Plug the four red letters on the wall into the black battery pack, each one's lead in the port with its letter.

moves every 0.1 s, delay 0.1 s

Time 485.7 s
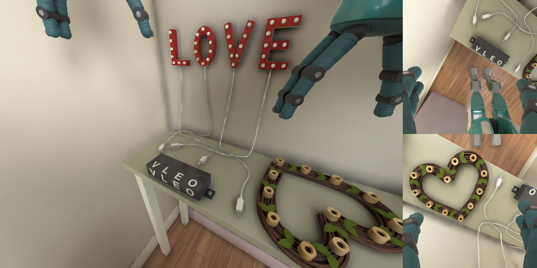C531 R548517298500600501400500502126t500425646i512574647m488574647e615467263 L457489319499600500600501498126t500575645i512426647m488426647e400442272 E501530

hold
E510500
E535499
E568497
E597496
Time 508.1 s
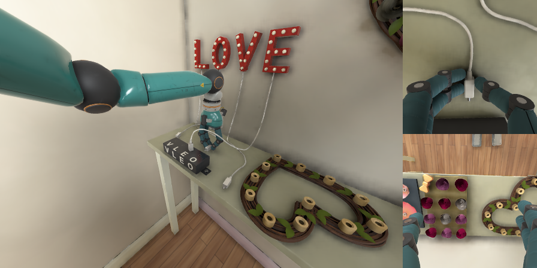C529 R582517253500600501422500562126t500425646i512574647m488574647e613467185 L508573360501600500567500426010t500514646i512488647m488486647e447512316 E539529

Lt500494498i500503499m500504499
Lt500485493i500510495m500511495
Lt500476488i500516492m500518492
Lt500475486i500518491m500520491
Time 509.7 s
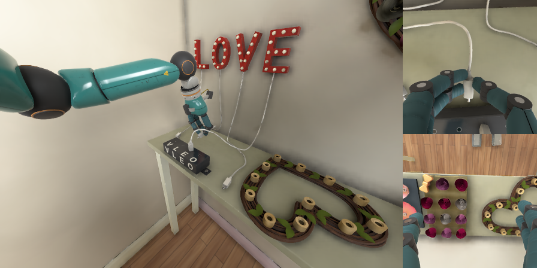C529 R582517253500600501422499562126t500425646i512574647m488574647e613467185 L499557363529593523565499424006t500511644i512489646m488487646e416515310 E539529

L480486502512502485500e457506478
L481488500512502485500e460506475
L482491498513502485500
L484495495513501485500
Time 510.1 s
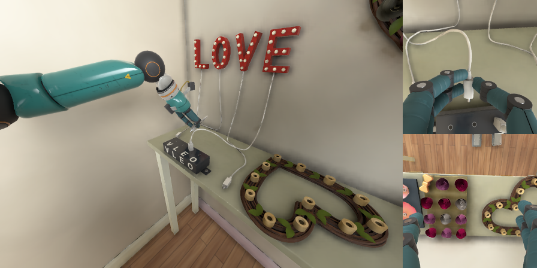C529 R582517253500600501422499562126t500425646i512574647m488574647e613467185 L491551364549578538562499421006t500511644i512489646m488487646e398518299 E539529

L485499492512501486500
L487501490512502485500
L489504489512502485500
L490506488512502485500
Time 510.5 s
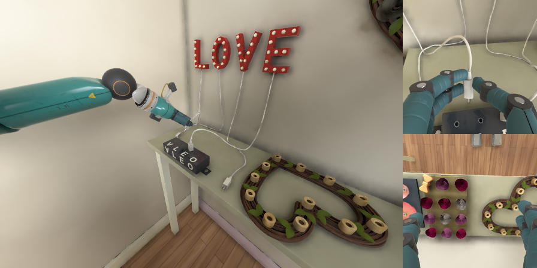C529 R582517253500600501422499562126t500425646i512574647m488574647e613467185 L486550360565557549560501420006t500511644i512489646m488487646e387523284 E539529

L491507486513502485500
L492508486513501485500
L494510487513501485500
L495510489512502485500
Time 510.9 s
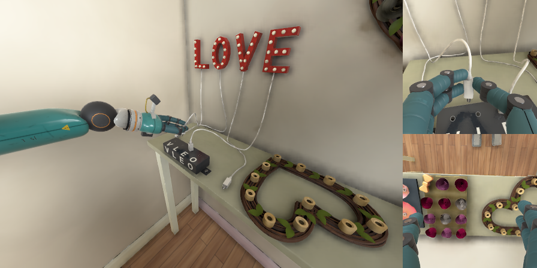C529 R582517253500600501422499562126t500425646i512574647m488574647e613467185 L482553354577531556558503419006t500511644i512489646m488487646e381524272 E539529

L496509490512502485500
L497508491511501487500
L499506493508501490500
L501504496505501493500
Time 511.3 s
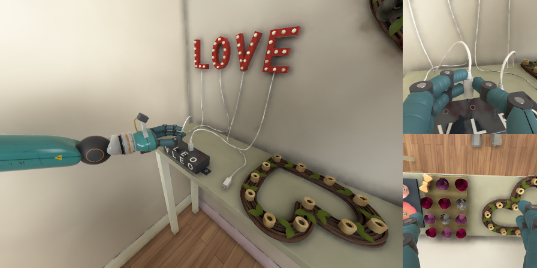C529 R582517253500600501422500562126t500425646i512574647m488574647e613467185 L481556350582506557557506418006t500511644i512489646m488487646e380521275 E539529

L501502498503501496500
hold
hold
hold
